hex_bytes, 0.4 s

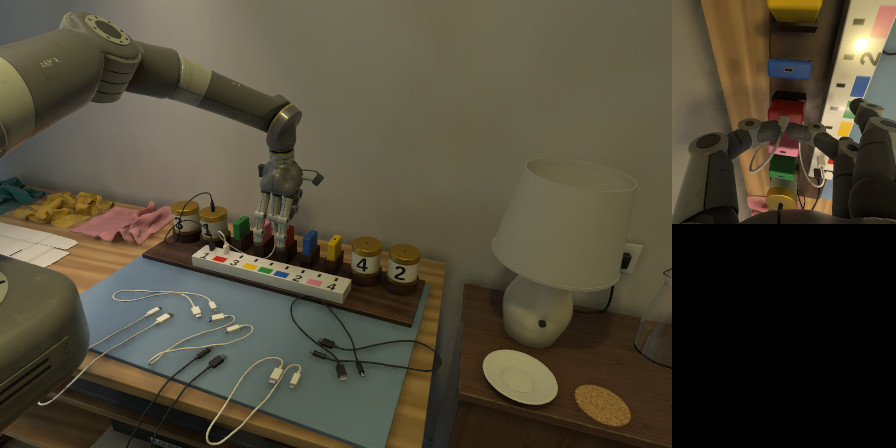R -113 484 977, 3 99 13, -34 13 -93, 6, tips 0 -17 158, 30 94 176, 0 12 159, -30 95 176. Base. Camera 627, 2 45 89, 100 -4 0

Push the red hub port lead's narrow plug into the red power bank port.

7DB7ED774800800800FF98006BD8BC80093973F8009D994E80091F765800800800
